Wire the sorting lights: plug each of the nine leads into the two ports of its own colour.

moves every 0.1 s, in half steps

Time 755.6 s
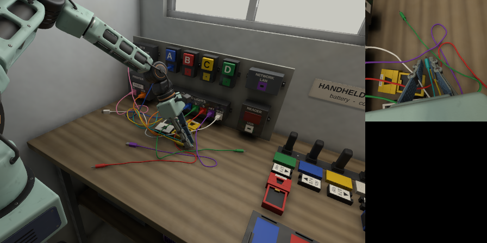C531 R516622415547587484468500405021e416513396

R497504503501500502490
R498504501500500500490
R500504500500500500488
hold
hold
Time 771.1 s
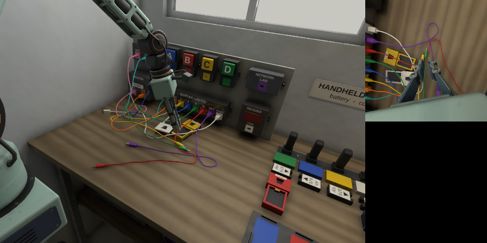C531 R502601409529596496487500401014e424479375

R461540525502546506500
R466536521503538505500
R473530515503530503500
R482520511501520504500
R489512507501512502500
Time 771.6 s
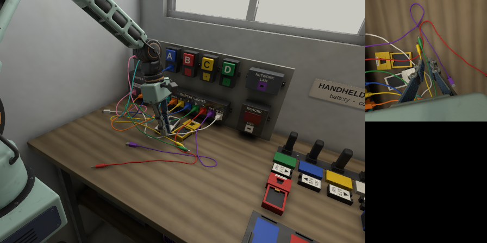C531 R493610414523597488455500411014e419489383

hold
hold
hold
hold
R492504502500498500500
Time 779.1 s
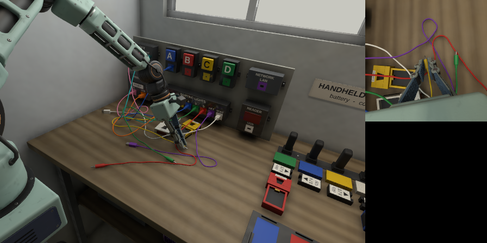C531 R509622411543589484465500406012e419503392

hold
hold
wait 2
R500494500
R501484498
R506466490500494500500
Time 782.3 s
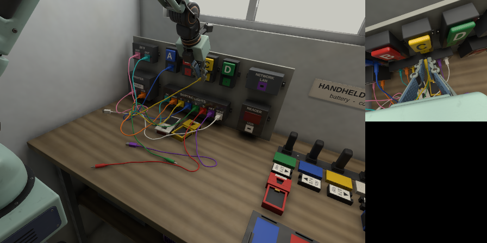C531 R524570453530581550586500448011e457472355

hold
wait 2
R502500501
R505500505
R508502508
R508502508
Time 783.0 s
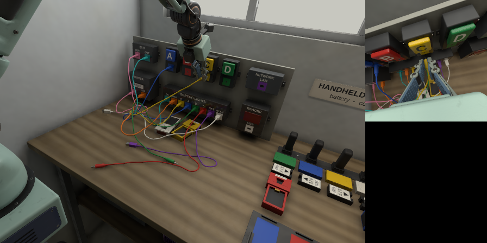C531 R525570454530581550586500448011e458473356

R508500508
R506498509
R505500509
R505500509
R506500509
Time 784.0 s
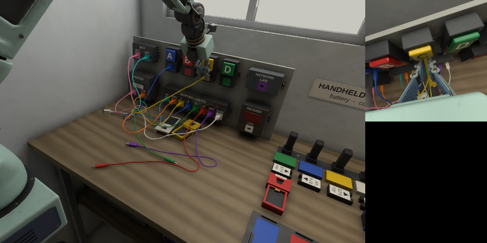C531 R528570457530581550586500448011e459476359

R499500498
hold
hold
hold
R499500498500500500510
R499500498500500500509
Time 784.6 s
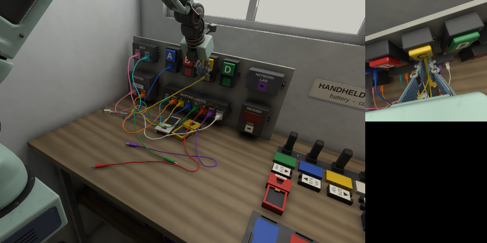C531 R528570457530581550586500448013e459475358

R500498500
hold
R498500501
R496502493
R493500488
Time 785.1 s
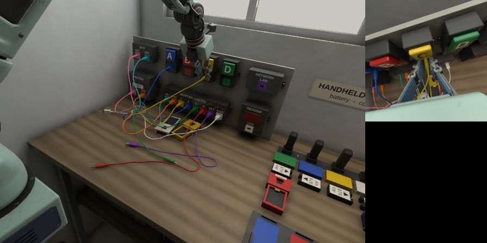C531 R528570457530581550586500448020e459475358

R493498489501500502500
R496500493
hold
hold
R500498500500500500480
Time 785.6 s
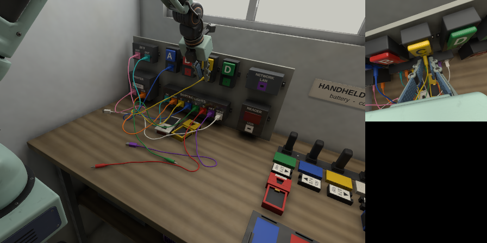C531 R527570455530581550586501448020e459474356

R500500500
hold
hold
hold
hold
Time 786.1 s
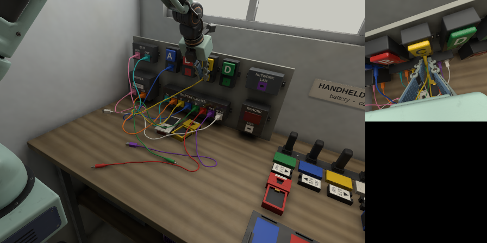C531 R527570455530581550586500448011e459474356

hold
hold
R501500502498500501500
R501498504495500503500
R503498505495500503500
R505498509
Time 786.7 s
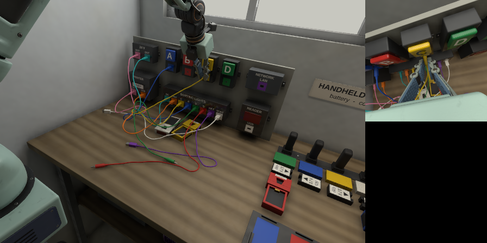C531 R527569455528583547586501448011e459475358

R507498512
R508498514
R509498516503498497500
R509498518
R509496518505500497500
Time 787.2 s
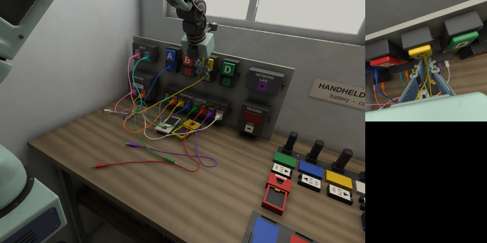C531 R527569456528584547586500449011e460476359

R512496522
R515494525507500496500
R517494531
R501506504500500500500
hold
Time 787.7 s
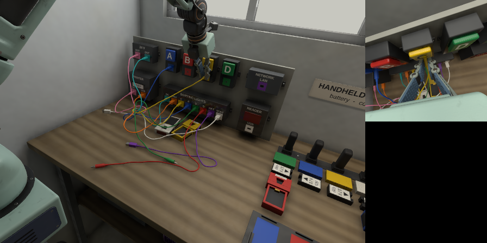C531 R528569457528584547586500448011e460476360

hold
hold
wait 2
R497504497
R497504495
hold
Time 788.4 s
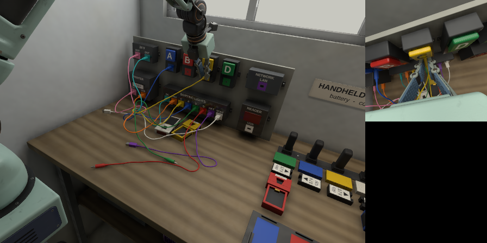C531 R528569457528583548586500448011e460476359

hold
R500504500
R502504506
R503504505
hold
R501504502
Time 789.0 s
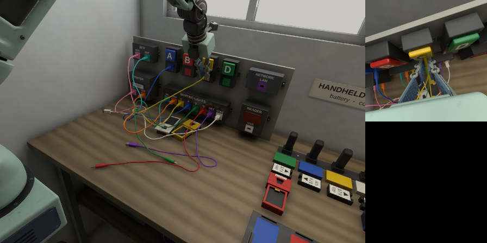C531 R528569457528584547586501448011e460477360

R500504500
hold
hold
R500504500498500501511
hold
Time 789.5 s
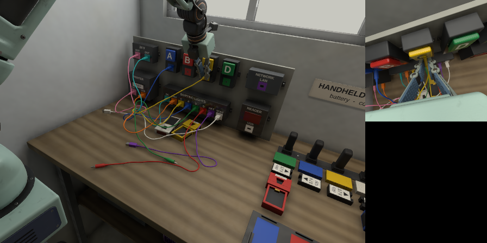C531 R528570457528584546586500448014e460476360

hold
hold
R498496499
R496490493
R487482481500496500500
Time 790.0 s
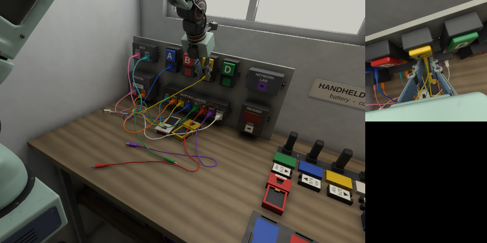C531 R527569456528584546586500449022e460476359

R477478469500492500500
R465482455502482499500
R452496445500468500500
R442512437500456500500
R430532434500442500500
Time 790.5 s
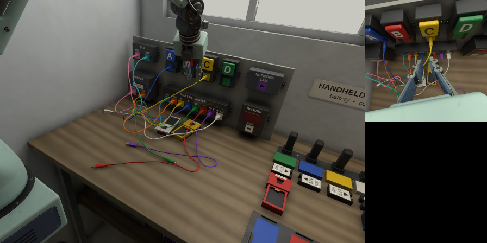C531 R514568442514584553597499475022e460467344

R426544433500434500500
R426546433501432502500
R424546433501434502503
R424546433501434502500
R424546433501432502500
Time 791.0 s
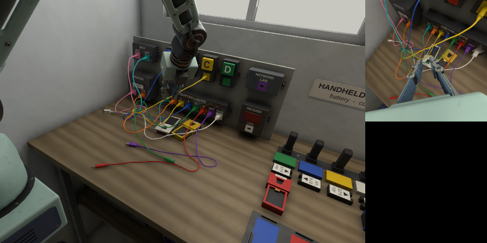C531 R494580424481583552593499536025e474469325

R426546433499432502500
R423548429499432502500
R426546431501434502500
R425548429501432502500
R428546430499434502503
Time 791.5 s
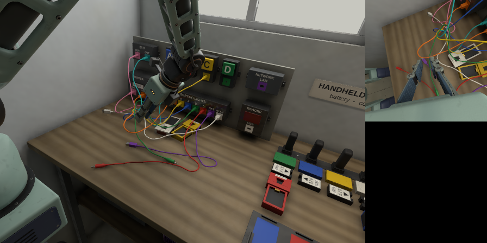C531 R473593404453583530553499585025e484477320

R426548431498434501500
R428546432498434501500
R428546430498434501500
R428548430498434501500
R436544438498442501500
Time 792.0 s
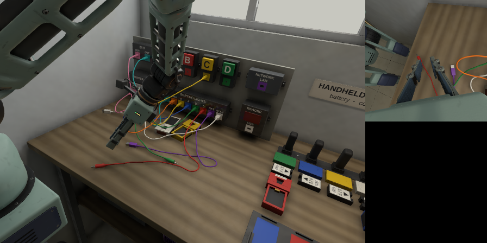C531 R453606386444583497494500600028e490484326

R449540449500450500500
R466532466500464500500
R478522479498478501500
R492512492500488500500
hold
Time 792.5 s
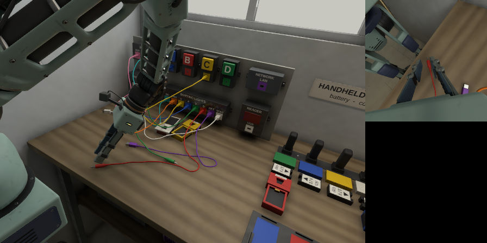C531 R446612379446582483469500595028e492489333

hold
R500500500
hold
R501508502
R503522505
R506532507498502501500
R505536505
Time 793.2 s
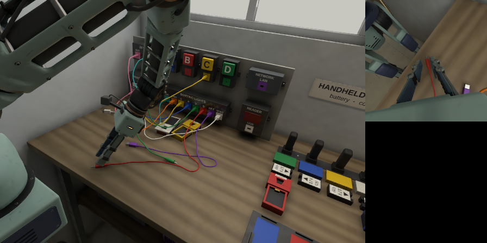C531 R447617380446582483470500595028e494492336

R503532503500500500500
R501524502
R500516500
hold
R500506500500500500490
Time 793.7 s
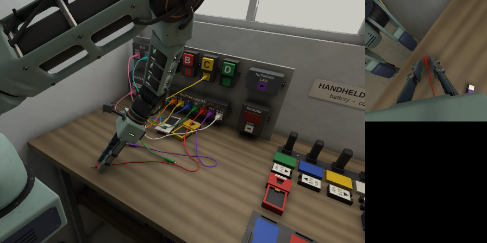C531 R447622380445582483470500595028e496496338

R500506500500500500490
R500506500500500500490
R499506498499500498479
hold
hold
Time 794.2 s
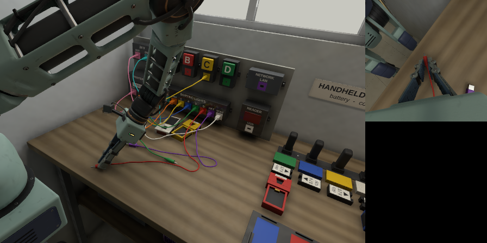C531 R447622380446582483470500595012e496497338

R499504498
hold
hold
hold
R499496498
R502486499500502500500
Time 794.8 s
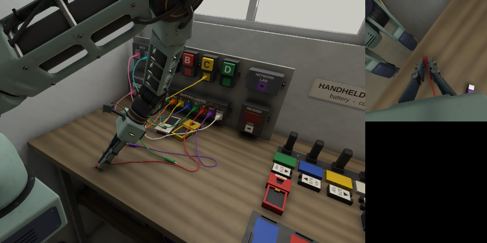C531 R447621380446582483470500595011e495496338

R504470501500508500500
R510454499500520500500
R516440500501536502500
R521432501501550502500
R525428502501564502500e458432412
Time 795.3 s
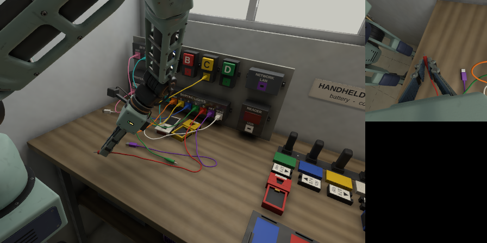C531 R451606380443582501502500600011e491485324

R527426501501576502500
R530428504501578502500
R532430512501580502500
R536432526501580502500
R542434541501578502500
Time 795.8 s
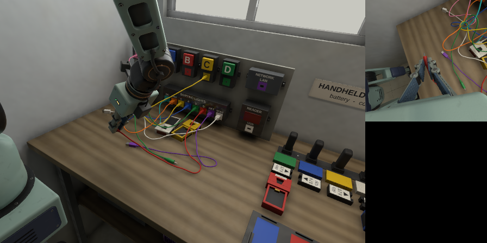C531 R460587384459582540570500572011e469465303

R546438556501578504500
R549440566503578503500
R552440571502578501500
R551444573502576499500
R549454574502566499500
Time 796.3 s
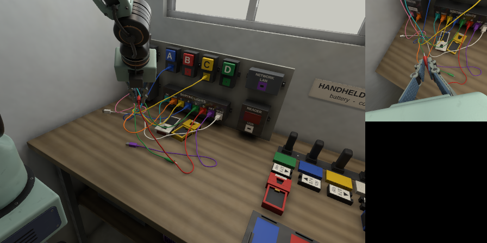C531 R474571402495582557600500508011e441454309

R546464572502556499500
R539476568502540499500
R534486565502528499500
R532494566502520499500
R530500566502516499500e543514538
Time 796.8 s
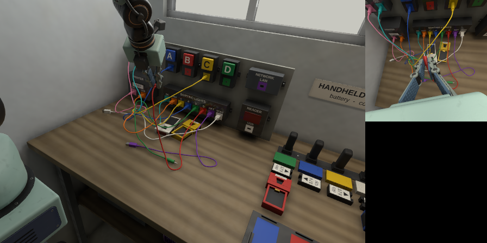C531 R484566420513581557597500477011e442455318

R530502566500516500500e537516546
R533502570500516500500
R532502574500516500500
R532502574502516499500
R534502574502518499500
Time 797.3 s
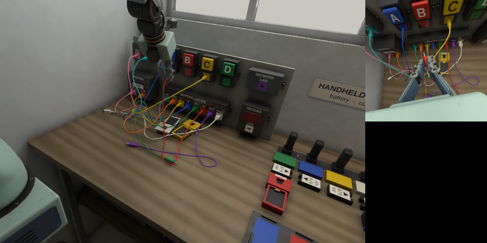C531 R493567440521581554593501464011e449460334

R534504572500516500500
R533504570499514498500
R532504564499512498500
R528504557502510499500
R522506544
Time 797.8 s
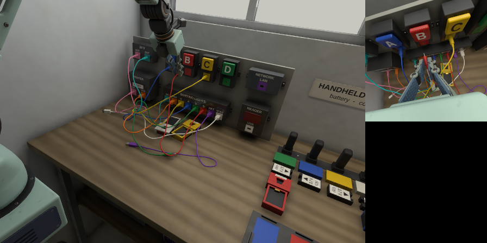C531 R502568458527582551588500453011e450467352

R518508530
R511506520
R507504511
hold
hold
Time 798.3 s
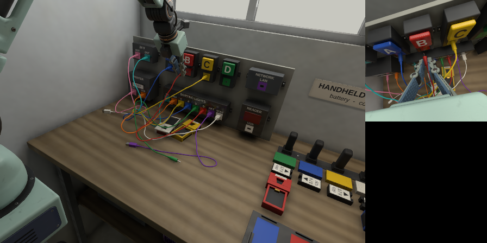C531 R504569462527581552588500453011e453470356

hold
hold
hold
R501500502500502500500
R505498505498506501500
R508500506496508501500
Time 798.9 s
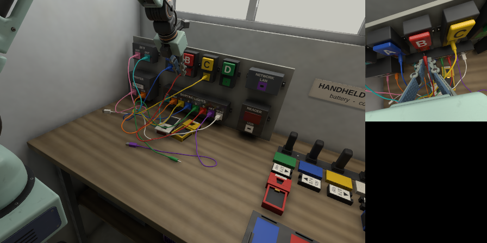C531 R505569462528582551587500451011e452471356

R508500508496510501500
R508500508498508501500
R505498509
R506500509
R506500509
